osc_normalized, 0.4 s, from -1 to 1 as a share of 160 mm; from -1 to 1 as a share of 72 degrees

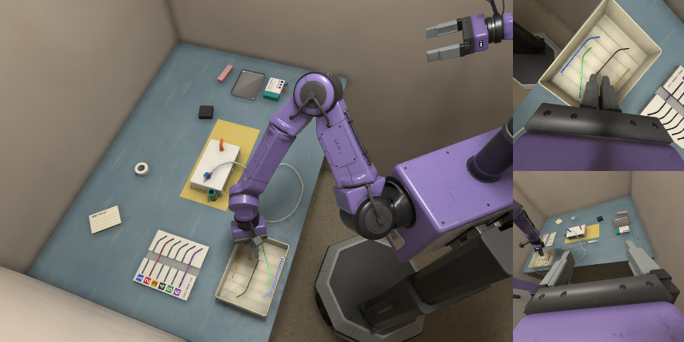R 418 -122 1235, 48 76 -44, 82 -57 -11, 94. L 154 506 886, -45 9 -89, 18 98 1, 9. Base. Camera -131 550 1894, 47 -13 -87, -35 -94 -5

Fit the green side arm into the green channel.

[0.000, 0.000, 0.000, 0.000, 0.000, 0.000, -1.00, -0.041, -0.113, -0.203, -0.002, 0.006, 0.026, 0.79, 0.000, 0.000, 0.000]
